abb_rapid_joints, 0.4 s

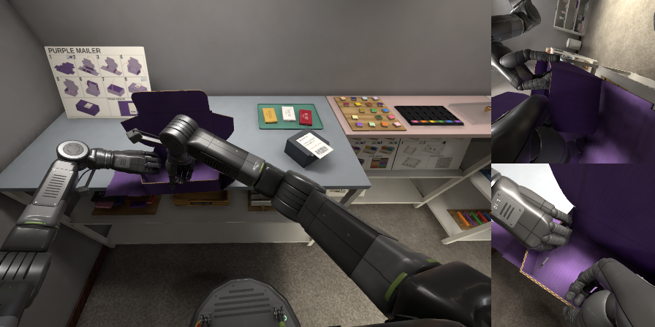R joints 61 -11 -59 71 42 -89 66, 445 194 845, -44 26 -86, 90 13 -43, 6, tips 15 38 124, 20 59 125, 3 60 125, -12 57 121, -27 57 110. L joints 38 40 -18 67 100 -82 -123, 546 288 802, 52 -34 -78, 34 92 -17, 0, tips 18 -42 124, 26 -55 126, 3 -52 125, -12 -52 121, -29 -52 110. Torso joints 257. Base. Head -5 47. Camera 103 -6 1341, 63 -6 -77, -8 -100 1
T_ROB_R: MoveAbsJ [61.3,-11.1,-59.5,70.7,42.3,-88.7,66.4], vmax, fine, tool0;
T_ROB_R: g_MoveTo 6.0;
T_ROB_R: Set_thumb [14.9,38.3,124.1];
T_ROB_R: Set_index [20.2,58.6,125.1];
T_ROB_R: Set_middle [3.3,60.0,124.6];
T_ROB_R: Set_ring [-12.3,57.5,121.2];
T_ROB_R: Set_little [-27.2,56.8,109.6];
T_ROB_L: MoveAbsJ [38.3,39.5,-18.4,67.1,100.0,-81.8,-123.1], vmax, fine, tool0;
T_ROB_L: g_MoveTo 0.0;
T_ROB_L: Set_thumb [18.4,-41.8,123.7];
T_ROB_L: Set_index [26.0,-54.6,126.1];
T_ROB_L: Set_middle [3.4,-52.5,125.0];
T_ROB_L: Set_ring [-11.8,-52.3,120.8];
T_ROB_L: Set_little [-28.7,-52.3,109.7];
Set_torso [256.6];
Set_base [0.0,0.0,0.0];
Set_head [-4.7,46.6];

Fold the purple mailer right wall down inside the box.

T_ROB_R: MoveAbsJ [67.5,-5.7,-70.9,85.3,37.7,-85.8,78.5], vmax, fine, tool0;
T_ROB_R: g_MoveTo 25.1;
T_ROB_R: Set_thumb [14.7,26.8,123.4];
T_ROB_R: Set_index [20.2,66.0,125.0];
T_ROB_R: Set_middle [3.3,67.0,124.7];
T_ROB_R: Set_ring [-12.4,65.0,121.2];
T_ROB_R: Set_little [-27.6,67.5,109.7];
T_ROB_L: MoveAbsJ [37.4,39.1,-18.8,66.1,98.9,-80.9,-124.8], vmax, fine, tool0;
T_ROB_L: Set_thumb [19.3,-71.4,108.3];
T_ROB_L: Set_index [19.2,-35.5,116.9];
T_ROB_L: Set_middle [4.4,-46.1,121.1];
T_ROB_L: Set_ring [-11.7,-51.5,120.2];
T_ROB_L: Set_little [-27.4,-50.7,108.5];
